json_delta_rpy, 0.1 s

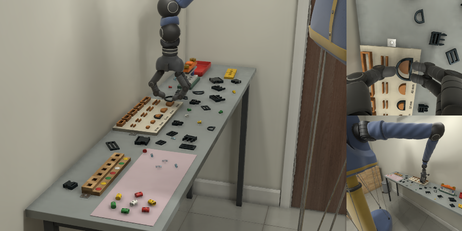R 528 -687 38, 0 -1 -100, -94 34 0, 33, tips 0 -30 159, 15 26 160, -15 26 160. Base. Camera 648 1337 722, -6 -93 -35, -100 6 1

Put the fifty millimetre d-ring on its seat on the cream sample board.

{"arm": {"position": {"x": 0.1, "y": 0.2, "z": -3.1}, "rotation": {"roll": 0.0, "pitch": -0.2, "yaw": 0.0}, "grip": 0.12}}
